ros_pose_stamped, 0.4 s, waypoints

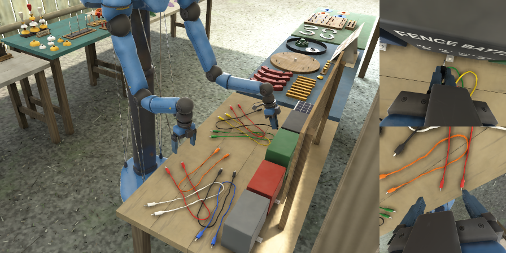R 543 -171 131, 0 0 -100, 0 -100 0, 94. L 631 409 61, 37 15 -92, 36 -93 0, 12. Base. Camera 1479 -924 1079, -63 53 -57, 62 78 4
right_pose: {position: {x: 0.5425, y: -0.1713, z: 0.1314}, orientation: {x: -1.000, y: 0.000, z: 0.000, w: 0.000}}
right_gripper: {position: 0.0940}
left_pose: {position: {x: 0.6306, y: 0.4087, z: 0.0614}, orientation: {x: -0.963, y: -0.181, z: -0.197, w: 0.038}}
left_gripper: {position: 0.0122}
base: {forward: 0.0000, left: 0.0000, turn_left: 0.000}

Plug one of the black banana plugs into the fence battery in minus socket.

right_pose: {position: {x: 0.5429, y: -0.1710, z: 0.1313}, orientation: {x: -1.000, y: 0.000, z: 0.000, w: 0.000}}
left_pose: {position: {x: 0.6484, y: 0.4172, z: 0.0601}, orientation: {x: -0.964, y: -0.181, z: -0.192, w: 0.035}}
left_gripper: {position: 0.0003}
